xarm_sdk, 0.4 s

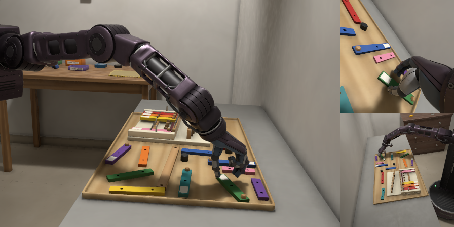R 180 -760 37, 0 0 -100, 78 -62 0, 34, tips 13 16 104, 20 62 106, 6 62 105, -9 33 55, -18 33 50. Base. Camera -559 -1074 401, 80 53 -27, 56 -83 4
arm.set_servo_cartesian([179.6, -759.5, 37.2, -180.0, 0.2, 51.5])
arm.set_gripper_position(357)
arm.move_thumb(13.2, 15.9, 104.2)
arm.move_index(19.5, 62.2, 105.7)
arm.move_middle(5.7, 62.5, 105.4)
arm.move_ring(-8.6, 33.4, 55.1)
arm.move_little(-18.1, 33.1, 50.1)
base.move(0.0, 0.0, 0.0)

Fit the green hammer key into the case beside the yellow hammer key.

arm.set_servo_cartesian([179.7, -758.0, 25.9, -180.0, 0.2, 51.5])
arm.move_thumb(13.1, 15.4, 104.2)
arm.move_index(19.5, 62.1, 105.7)
arm.move_middle(5.7, 62.6, 105.4)
arm.move_little(-17.9, 33.1, 50.2)
base.move(0.2, 0.1, 0.0)
